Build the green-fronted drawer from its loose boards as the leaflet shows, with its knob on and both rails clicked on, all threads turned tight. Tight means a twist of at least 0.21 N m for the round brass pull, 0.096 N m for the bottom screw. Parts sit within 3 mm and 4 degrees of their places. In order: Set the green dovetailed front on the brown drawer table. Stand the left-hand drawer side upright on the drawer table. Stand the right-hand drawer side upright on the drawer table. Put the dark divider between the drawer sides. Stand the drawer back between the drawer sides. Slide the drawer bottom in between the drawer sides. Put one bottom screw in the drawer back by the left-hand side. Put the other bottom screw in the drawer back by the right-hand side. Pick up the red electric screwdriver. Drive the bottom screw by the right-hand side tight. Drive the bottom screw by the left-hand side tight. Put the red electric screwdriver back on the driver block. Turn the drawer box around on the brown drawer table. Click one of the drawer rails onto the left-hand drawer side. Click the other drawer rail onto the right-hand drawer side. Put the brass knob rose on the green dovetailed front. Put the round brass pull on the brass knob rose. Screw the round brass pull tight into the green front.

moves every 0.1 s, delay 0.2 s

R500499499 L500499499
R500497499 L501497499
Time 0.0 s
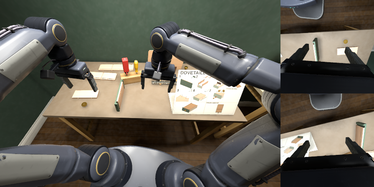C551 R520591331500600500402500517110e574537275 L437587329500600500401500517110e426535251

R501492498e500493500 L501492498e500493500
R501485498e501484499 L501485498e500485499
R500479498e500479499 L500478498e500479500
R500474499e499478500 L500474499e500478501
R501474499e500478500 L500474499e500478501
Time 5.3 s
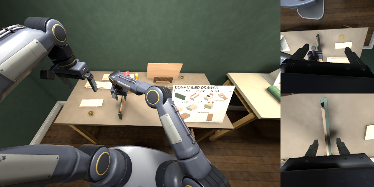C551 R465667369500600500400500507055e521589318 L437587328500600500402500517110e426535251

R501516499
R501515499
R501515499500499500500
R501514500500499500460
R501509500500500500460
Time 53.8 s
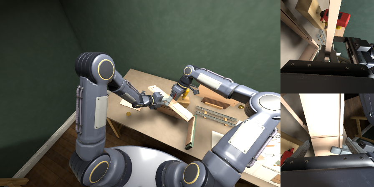C551 R553645348467590473431457442110e610577296 L548643350588540527533410527012e467550316

R505484504
R510475502502496501500
R517472494506490503500
R521477484511485506500 L498500491499499501500
R520489474514480508500e524496465 L497502477495498504500
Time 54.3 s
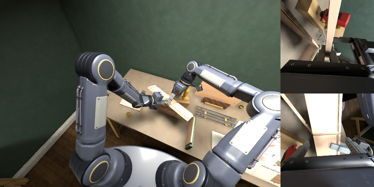C551 R556638349467591474434458438110e610575295 L549643350588540527533409527012e467550316

R518498469515477508500e526501462 L495503461490496507500
R518500468515477509500e525503459 L493504448486494510500
R518500467515477509500e523504457 L492506445483492513500
R517500467515477509500e521508457 L493508448480492514500
R517500468515477509500e519512458 L495508458479492515500
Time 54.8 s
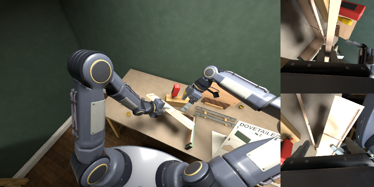C551 R567634335461591484469471410110e621573276 L546645333580555525541420544012e468544308

R517500467515476509500 L496508465478491516500
R515499470514479508500 L498506473479491516500
R512499476511483507500 L498507479479491516500
R507500485507489504500 L500506491479491515500
R502500493 L502506504478491515500
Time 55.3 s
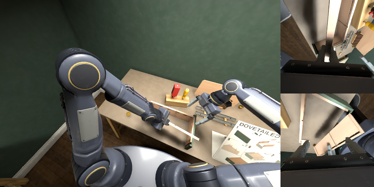C551 R576634319452588491510496401110e631578253 L544650314557582510548457576012e466538299

R499499498500499500500 L504504513480491513500
R499499499 L504503516484493510500
L503501513490496507500
hold
L499499501
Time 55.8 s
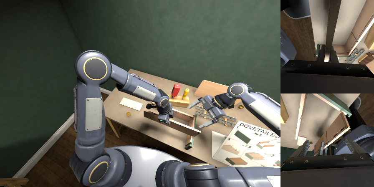C551 R578634316451587492517500401110e632581247 L546653318535593486541498591012e466547313

L498499500500500500500
hold
hold
L496500492
L491502484
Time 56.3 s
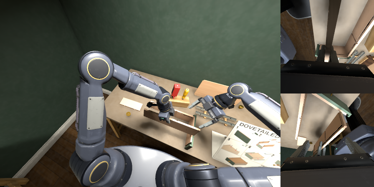C551 R578634316451587491517500401110e632581247 L546653319534593485541500591012e466549316

L487503476
L486504474
L489505479500500501500
L494506490
L497507496
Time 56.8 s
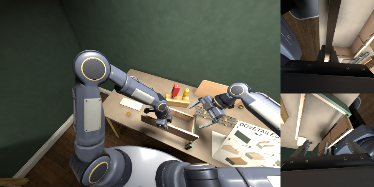C551 R578634316451587491517500401110e632581247 L542655309534593485541500591012e465546312

L498507499
L499506499
L499505499
hold
L499500499
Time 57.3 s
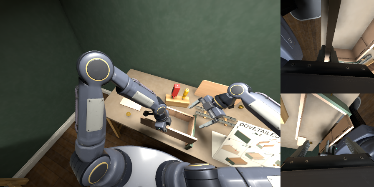C551 R578634316451587491517500401110e632581247 L541659308533593485541500591012e467547313

hold
hold
L499511499
L499523499
L499528499
L499527500
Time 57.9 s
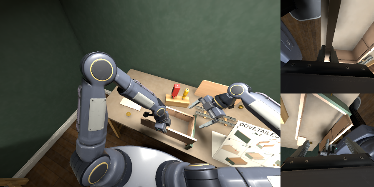C551 R578634316451587492517500401110e632581248 L541663308533593485541500591012e469548314

L499526500
L500525499
L499520499
L499512499
L499507500
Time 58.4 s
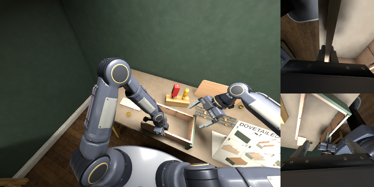C551 R578634316451587492517500401110e632581247 L541678308533593485541500591012e479557320

L499505500
hold
L498501499
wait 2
L498501499500500500514
hold
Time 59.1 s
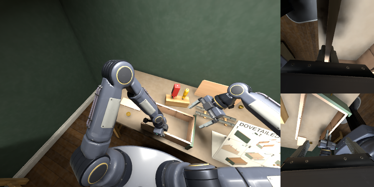C551 R578634316451587491517500401110e632581248 L541681308533593485541500591012e481559321

hold
hold
hold
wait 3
L499488500
L499475500
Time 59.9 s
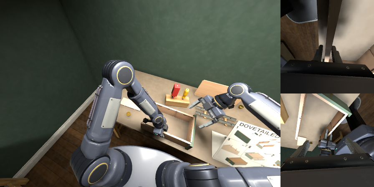C551 R578634316451587491517500401110e632581247 L541681308533593485541500591026e482559321

L499461499
L499454499
L499455499e476477480
L499463499e481482483
L500478499500500500500e489491491
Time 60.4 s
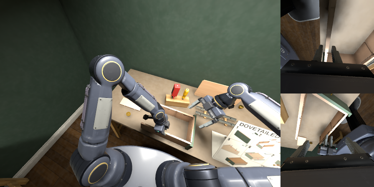C551 R578634316451587491517500401110e632581247 L541667308533593485541500591026e472551316

hold
hold
hold
hold
hold
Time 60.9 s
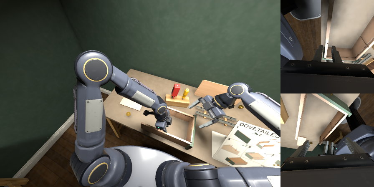C551 R578634316451587491517500401110e632581248 L541657308533593485541500591026e467546311

hold
L498500499
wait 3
B500496500
B501484500
B502468501
B503455501
B503450501
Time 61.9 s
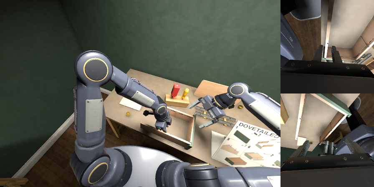C551 R578634316451587491517500401110e634581247 L542657308533593485541500591026e469546311

B503455501
B503465502
B502481501
hold
hold
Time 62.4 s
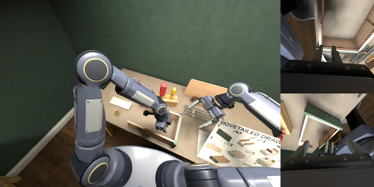C551 R577634316451587492517500401110e631581248 L540657308533593485541500591026e466546312

hold
hold
hold
hold
hold
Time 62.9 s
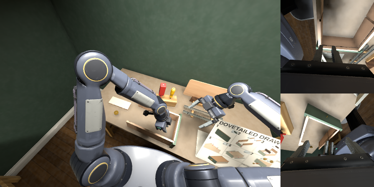C551 R578634316451587492517500401110e632581247 L541657308533593485541500591026e467546311

R510505510500503497460
R523511521500507494460
R534516532500510491460
R541519538500512489460
R546520541500514488460e499506527
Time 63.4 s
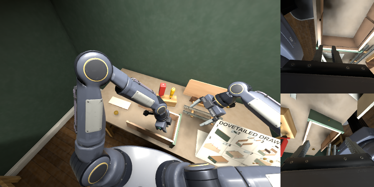C551 R583636321454589494512499401102e632581250 L541657308533593485541500591026e467546311

R547521542500514487460e498508529
R546521541500513487460e497510532
R546520541500513488460e495511533
R545520540500514488471e494513533
R546520541500514487500
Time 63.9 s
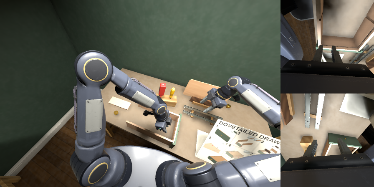C551 R606648342473596501489498401055e631584264 L541657308533593485541500591026e467546311

R545519541500513487500
R545519540500513487500
R538516533500511489500
R528512525500509492500
R515506513501505495500
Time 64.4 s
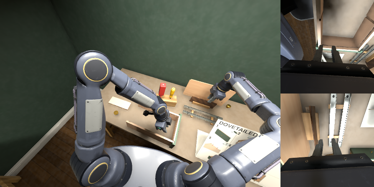C551 R633659365496600503463502407026e624594287 L541657308533593485541500591026e467546311

hold
hold
R499498499
R499500500
R499508502
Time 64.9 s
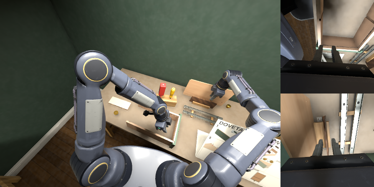C551 R639662370502600504458504409026e622596291 L541657307533593485541500591026e467546311

R500517503
R500520503500499500500e499516506
R499518501e500514504
R499516500e500512503
R500516500e499510503
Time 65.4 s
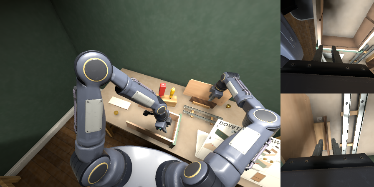C551 R639668371502600504458504409026e622600293 L541657308533593485541500591026e467546311

R500516500e499510503
R499517500e499512503
R499516500
R499515500500500500475
R499509499
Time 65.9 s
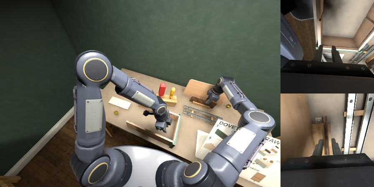C551 R639677372502600504459504409026e622605294 L541657307533593485541500591026e467546311

hold
hold
hold
hold
hold
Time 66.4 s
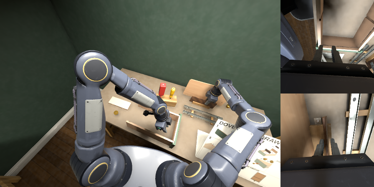C551 R639682372502600504459504409013e622608295 L541657307533593485541500591026e467546311

hold
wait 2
R499492499 L486499501500500500540
R499484499 L471499504500500500540
R498472499 L457499507500500500540
R497464498 L449500508500500500540
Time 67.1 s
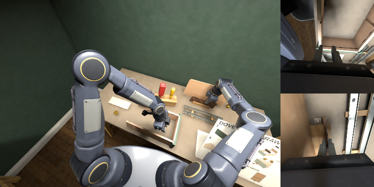C551 R639679372501600503459504409005e621606294 L535657308533593485541500591026e462545311

R493458494500503500500 L446500508500500500540
R487455489500508500500e504475487 L444500508500500500540
R473458480500516500500e507470478 L445499508500500500540
R461465472500524501500 L446499508500500500540
R453468467500528502500 L446500508500500500536
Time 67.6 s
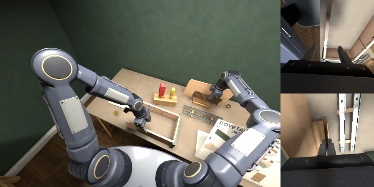C551 R636660369502600504451505413005e623596290 L510657313533593485541500591067e443544308

R450471467499528502500 L448500508
R447475468499528502500 L455500507
R445480470499528502500e490469484 L467500505
R444484471499527502500e488472488 L482500503
R442487472499526501500e486474492
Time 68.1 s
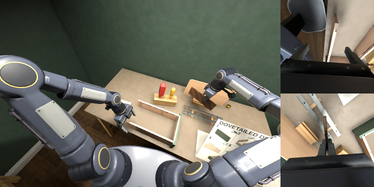C551 R610645353503600503415504447005e623575276 L485657317534593485541500591110e425543297

R439490474500526501500e484475496
R439494475500525502500e483479501
R438497476500524502500e482482505
R439499477500523502500e481486510
R438501479499522502500e480489516
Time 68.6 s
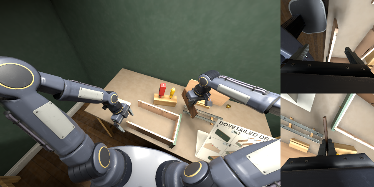C551 R579641339502600501400502492005e615561272 L482657318533593485541500591110e423543295

R436505481499521501500e478493524
R437511484500518501500e477498531
R439516487500516501500e476503536
R442523491500513501500e472510542
R446529494500509501500e469515545
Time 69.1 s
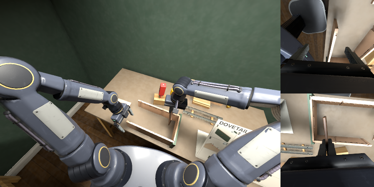C551 R546644329501600500404501529005e604556282 L482657318533593485541500591110e423543295

R454528497501506501500e470515539
R467520499501504501500
R481511499
R494503499500501501500
hold
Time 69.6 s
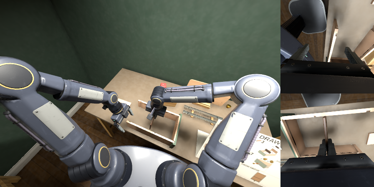C551 R523657327501600500409500541005e588562303 L482657318533593485541500591110e424542294

hold
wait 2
L501499499
R501499499
L501499499
hold
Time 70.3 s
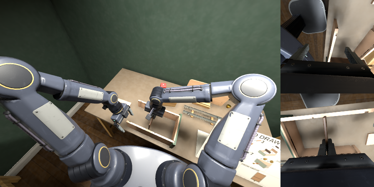C551 R523657327500600500409500542005e588562303 L482657318533593485541500591110e424542295

hold
R508500496
R515502492
R523503489501499500500
R524504488
R517506491
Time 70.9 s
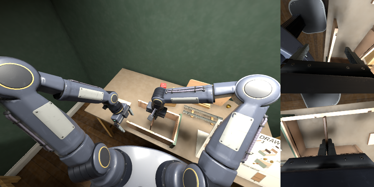C551 R526658326500600500409500542005e590561301 L483657318533593485541500591110e424542295

R507507496500500499500e505505502
R501507499e501507506
R500506499
R500506499
R500505499
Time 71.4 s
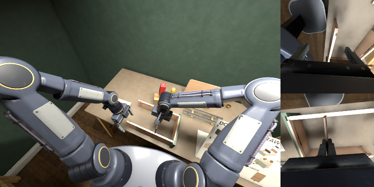C551 R533661323501600500409500541005e594562298 L483657318533593485541500591110e424543295

R500503499
hold
hold
R500510499
R500522499
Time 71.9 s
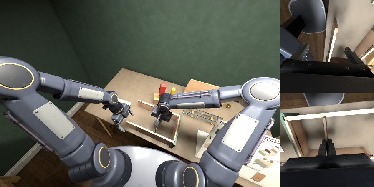C551 R533663323501600501409500541005e594562299 L483657318533593485541500591110e424542295

R500528499
R500527499
R500526499e498518515
R500525499e498518514
R501518499
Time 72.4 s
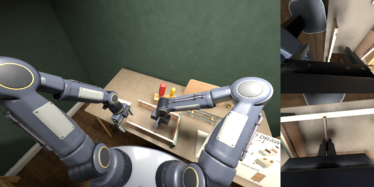C551 R533674323501600500409500541005e592568305 L483657318533593485541500591110e424542295

R500510499
R500507499
R500506499
hold
hold
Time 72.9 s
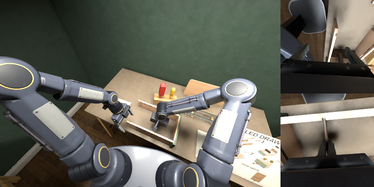C551 R533683323501600500409500541005e591574310 L483657318533593485541500591110e424542295

R500502499500500500514
hold
hold
hold
hold
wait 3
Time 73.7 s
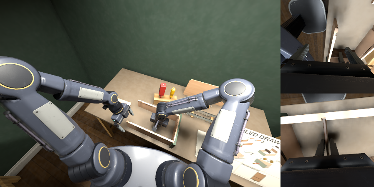C551 R533684323501600500409501541019e590574310 L483657318533593485541500591110e424542295

hold
hold
R501493499 L495504513501500503484
R501486499 L489509529502500505500
R500480500 L483513544503500507500
R499477499 L479515552504499509500
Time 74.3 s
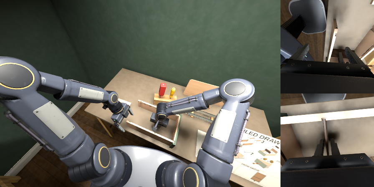C551 R533683323501600500409500541019e591574310 L482657320532594486541500591110e424543296

R500478499 L478516555505499510500
R501482499 L478517557505499510500
R500490499 L477517558505499510500
L478516557505500509500
L478516558505500509500
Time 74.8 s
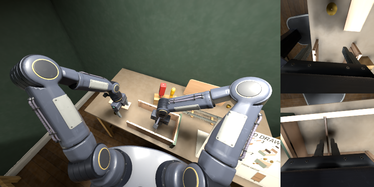C551 R533673323501600501409500541019e592567304 L471666347518598492540501592094e427551311

L478518554505499509500
L483524542504499508500
L489529527503500505500
L495528512502500503500
L498521503
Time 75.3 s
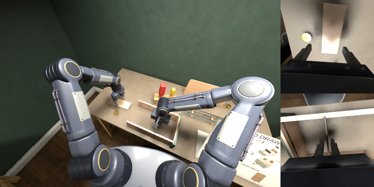C551 R533672322501600500409500541019e592566304 L460676375502600499539500592094e433563325

L501511499
L501503499
hold
hold
L500507499
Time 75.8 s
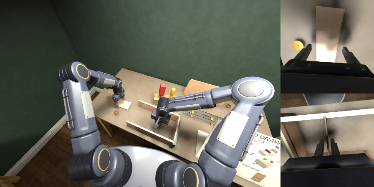C551 R533672322501600500409500541019e592566304 L459686378500600500539500592094e435570330

L500515499
L500519499
L500517499500499499460
L500510499500500499460
L500503499500500500460
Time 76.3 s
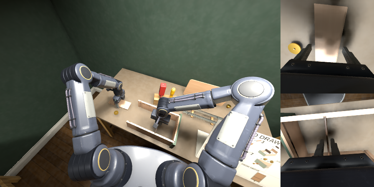C551 R533672322501600500409500541019e592566303 L459692378500600500539500592094e435573333

hold
hold
L501499499500500500460
L501499499500500500490
L500499499500500500490
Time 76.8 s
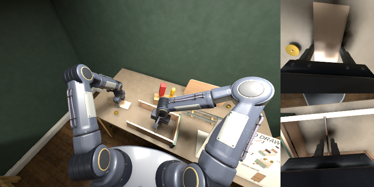C551 R533672322501600500409500541019e592566304 L459694378500600500538500592076e435575334

L500499499500500500490
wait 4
R496486497500500501523e503495495 L500489499
R492471494e503487487 L501477498
R489457490501501501500e501478480 L506467494497495497500
R486449488e499475476 L511464489492489494500
R483446489501501501500e498475475 L516467485489484491500
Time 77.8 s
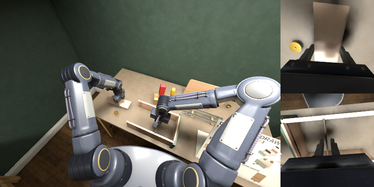C551 R530661320499600501409499542019e593561298 L460686377502600498536501593076e434570330

R480447491501502502500e497478477 L520475481486482489500
R475448494502503504500e495481480 L521479480484481489500
R469450498504505507500e493484484 L521478480482480490500
R461458505506507510500e491490493 L522478480481480492500
R455468515507509513500 L522478479481481493500
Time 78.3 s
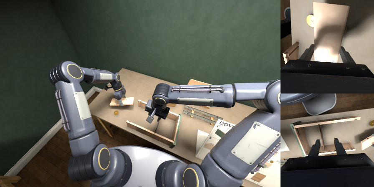C551 R520636317495600504411494545042e591551288 L469674370521596479509519598076e430567327

R455487527509510515500 L521479480481482493500
R460502535510511516500 L521478481480483493500
R471511534508510514500 L521477481479483493500
R482513527506507511500e494509515 L521477481479483494500
R492509515504504506500e498507510 L521477481478484494500
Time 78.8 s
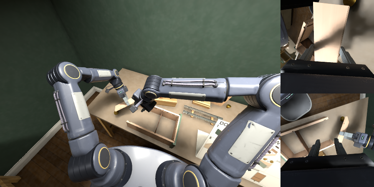C551 R497628331472593523426464557042e583549291 L481661358546577456480557580076e428568327

L521476481478485495500
L521476480476486496500
L520476481476487496500
R500500499 L516481485480490497500
L512486489485493498500
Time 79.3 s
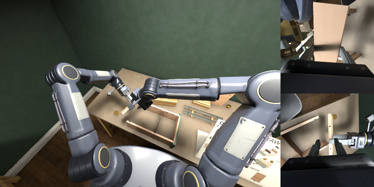C551 R494630335468591527431458559042e582551294 L491650350563555445468583546076e426569327

L507492494492497499500
hold
hold
hold
R498507502 L500499498500500500500
R495516504
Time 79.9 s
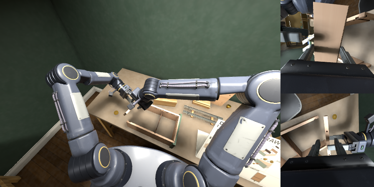C551 R494631335468591527431458559042e582551294 L495645346569542442467591527076e425570327

R492522506
R492523506
R493521505
R494517504500500500460
R497509502500500500460
